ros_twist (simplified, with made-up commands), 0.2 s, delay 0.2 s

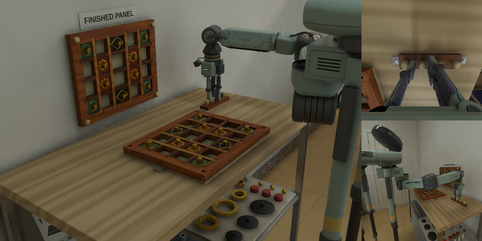R 723 -263 42, 0 -1 -100, -1 -100 1, 28. Base. Camera -95 995 548, 57 -73 -38, -79 -61 -3

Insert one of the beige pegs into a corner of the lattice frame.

twist: {linear: {x: 0.000, y: 0.000, z: 0.000}, angular: {x: 0.00, y: 0.00, z: 0.00}}
gripper: {position: 0.000}
cmd_vel: {linear: {x: 0.000, y: 0.000}, angular: {z: 0.00}}
